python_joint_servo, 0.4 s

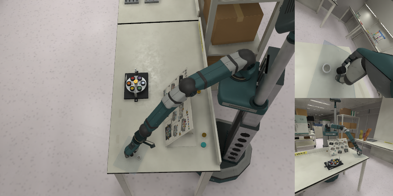R joints -45 85 54 2 -10, 558 517 923, 10 -5 -99, 59 80 1, 20, tips 16 22 124, 15 71 126, 6 44 74. Torso joints 899. Base. Camera 191 1030 2565, 21 -48 -85, -95 -31 -6
arm.servo_j([-0.791, 1.484, 0.946, 0.043, -0.179])
arm.gripper.move(0.020)
arm.move_thumb(0.016, 0.022, 0.124)
arm.move_index(0.015, 0.071, 0.126)
arm.move_middle(0.006, 0.044, 0.074)
torso.move(0.899)
base.move(0.000, 0.000, 0.000)

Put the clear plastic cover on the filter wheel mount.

arm.servo_j([-0.769, 1.479, 0.980, 0.004, 0.236])
